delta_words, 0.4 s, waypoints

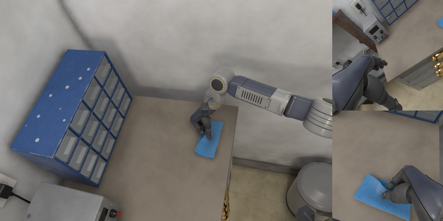R -39 873 432, 17 85 -50, -88 35 30, 0, tips 14 39 126, 16 52 126, 7 45 64, -11 42 56, -22 41 52. L 37 722 34, 0 100 0, 96 0 -26, 96, tips 15 12 123, 21 -106 124, 4 -106 125, -13 -107 122, -28 -104 102. Camera 1787, -18 83 53, 98 21 0

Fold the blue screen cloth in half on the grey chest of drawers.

R right 1 up 1 near 1t501515495i502487496m500500500r500500500l501499501 L right 0 tipaway 0
